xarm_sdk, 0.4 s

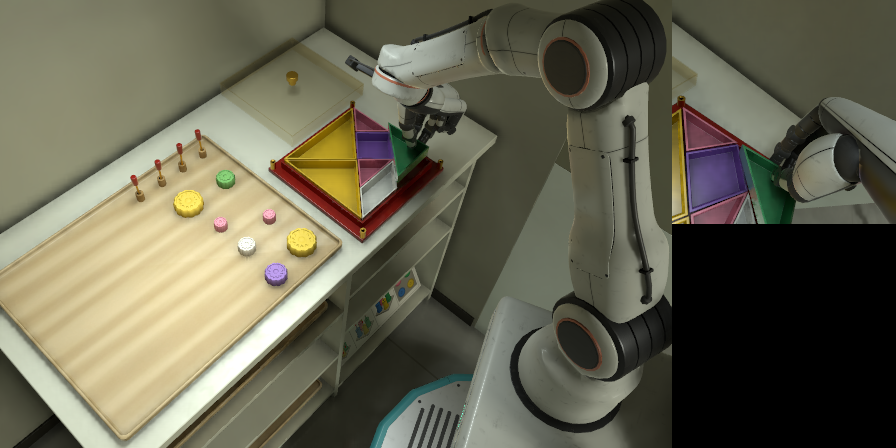R 438 -424 90, 1 4 -100, -33 -94 -4, 0, tips 21 57 176, 33 75 178, 9 76 177, -14 60 80, -31 59 72. Base. Camera 277 496 1044, 19 -55 -81, -92 -38 4
arm.set_servo_cartesian([437.8, -424.2, 90.2, -177.6, 0.4, -19.4])
arm.set_gripper_position(0)
arm.move_thumb(21.0, 57.0, 175.8)
arm.move_index(33.2, 74.8, 177.9)
arm.move_middle(8.8, 75.7, 176.8)
arm.move_ring(-14.3, 60.1, 79.9)
arm.move_little(-31.2, 59.4, 72.2)
base.move(0.0, 0.0, 0.0)

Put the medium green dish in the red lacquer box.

arm.set_servo_cartesian([431.7, -443.4, 81.7, -178.4, 0.1, -19.5])
arm.move_thumb(24.3, 85.6, 163.9)
arm.move_index(29.8, 60.2, 171.9)
arm.move_middle(7.7, 63.0, 170.1)
arm.move_ring(-14.6, 60.4, 79.8)
arm.move_little(-30.7, 59.4, 72.0)
